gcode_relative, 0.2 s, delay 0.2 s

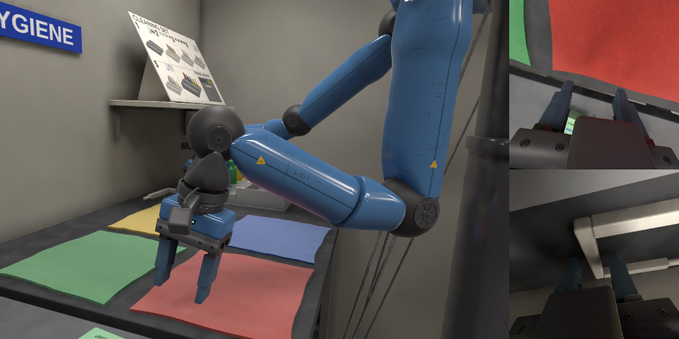R 766 -316 24, 52 -1 -85, 1 100 0, 39. L 378 375 63, 21 1 -98, -98 0 -21, 56. Base. Camera 149 786 312, 29 -94 -17, -95 -31 4

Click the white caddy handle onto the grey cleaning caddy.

T1 G91 G1 X0.7 Y-0.3 Z-0.1
